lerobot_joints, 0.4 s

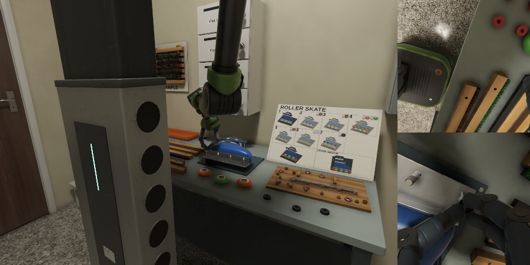R joints -47 13 78 -32 -98 -78, 417 82 90, -6 11 -99, -53 84 12, 0, tips 0 -8 144, 12 8 147, -12 8 146. L joints 75 -16 120 35 -84 121, 217 502 166, 0 0 -100, 97 24 0, 126, tips 0 75 145, 12 -74 147, -12 -74 147. Torso joints 710. Base. Camera -413 -450 426, 79 55 -26, 57 -82 -3
{"right_j1.pos": -47.0, "right_j2.pos": 12.7, "right_j3.pos": 77.7, "right_j4.pos": -32.0, "right_j5.pos": -98.0, "right_j6.pos": -77.8, "right_grip.pos": 0, "right_thumb_x.pos": 0.0, "right_thumb_y.pos": -7.6, "right_thumb_z.pos": 143.8, "right_index_x.pos": 11.5, "right_index_y.pos": 7.6, "right_index_z.pos": 147.0, "right_middle_x.pos": -11.5, "right_middle_y.pos": 8.3, "right_middle_z.pos": 146.3, "left_j1.pos": 75.2, "left_j2.pos": -16.1, "left_j3.pos": 120.3, "left_j4.pos": 34.7, "left_j5.pos": -83.6, "left_j6.pos": 120.9, "left_grip.pos": 100, "left_thumb_x.pos": 0.0, "left_thumb_y.pos": 75.2, "left_thumb_z.pos": 145.4, "left_index_x.pos": 11.5, "left_index_y.pos": -74.1, "left_index_z.pos": 146.5, "left_middle_x.pos": -11.5, "left_middle_y.pos": -74.1, "left_middle_z.pos": 146.5, "t1.pos": 710.3, "forward.pos": 0.0, "left.pos": 0.0, "turn_left.pos": 0.0}

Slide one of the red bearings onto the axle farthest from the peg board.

{"right_j1.pos": -47.3, "right_j2.pos": 12.8, "right_j3.pos": 75.7, "right_j4.pos": -32.3, "right_j5.pos": -96.8, "right_j6.pos": -76.8, "right_grip.pos": 3, "right_thumb_x.pos": 0.0, "right_thumb_y.pos": -13.7, "right_thumb_z.pos": 149.0, "right_index_x.pos": 11.5, "right_index_y.pos": 8.7, "right_index_z.pos": 146.1, "right_middle_x.pos": -11.5, "right_middle_y.pos": 7.3, "right_middle_z.pos": 147.3, "left_j1.pos": 75.1, "left_j2.pos": -16.1, "left_j3.pos": 120.4, "left_j4.pos": 34.6, "left_j5.pos": -83.7, "left_j6.pos": 121.2, "left_grip.pos": 100, "left_thumb_x.pos": 0.0, "left_thumb_y.pos": 75.2, "left_thumb_z.pos": 145.4, "left_index_x.pos": 11.5, "left_index_y.pos": -74.1, "left_index_z.pos": 146.5, "left_middle_x.pos": -11.5, "left_middle_y.pos": -74.1, "left_middle_z.pos": 146.5, "t1.pos": 709.2, "forward.pos": 0.1, "left.pos": 0.1, "turn_left.pos": 0.0}
